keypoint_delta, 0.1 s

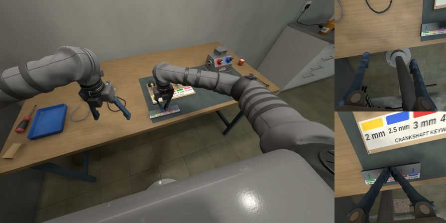R -21 571 448, -1 100 -1, 96 1 29, 3. L -239 435 298, 0 100 0, 100 0 1, 124. Camera 596, 0 80 60, 100 0 0

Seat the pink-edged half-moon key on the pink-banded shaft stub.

R500499499504500501496500499 L500500500
